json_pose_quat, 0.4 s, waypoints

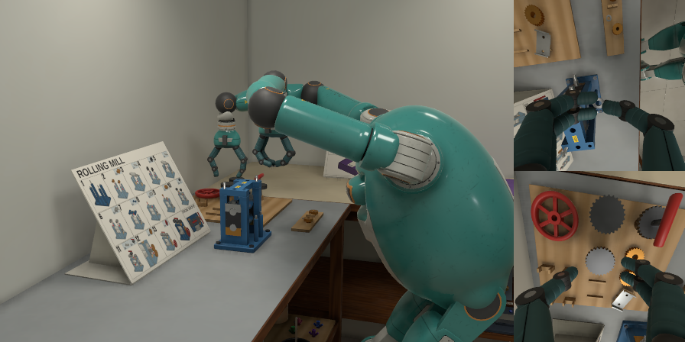R 554 -412 917, -1 0 -100, -100 8 1, 62, tips 0 -40 145, 12 39 146, -12 39 146. L 385 -107 1005, 0 0 -100, -90 44 0, 5, tips 0 12 129, 12 -10 131, -12 -10 131. Base. Camera 313 1592 1369, 7 -97 -22, -100 -7 -1
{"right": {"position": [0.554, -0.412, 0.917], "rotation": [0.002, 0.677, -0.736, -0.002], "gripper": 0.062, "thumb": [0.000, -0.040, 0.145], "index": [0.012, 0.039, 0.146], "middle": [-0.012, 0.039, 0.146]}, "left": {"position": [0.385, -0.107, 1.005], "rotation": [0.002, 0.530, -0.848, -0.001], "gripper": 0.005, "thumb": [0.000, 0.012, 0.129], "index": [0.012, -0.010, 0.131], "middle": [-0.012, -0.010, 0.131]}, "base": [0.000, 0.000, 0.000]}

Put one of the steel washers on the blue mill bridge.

{"right": {"rotation": [0.001, 0.678, -0.735, -0.002]}, "left": {"position": [0.494, -0.017, 1.030], "gripper": 0.000, "thumb": [0.000, 0.010, 0.128], "index": [0.012, -0.008, 0.130], "middle": [-0.012, -0.008, 0.130]}}
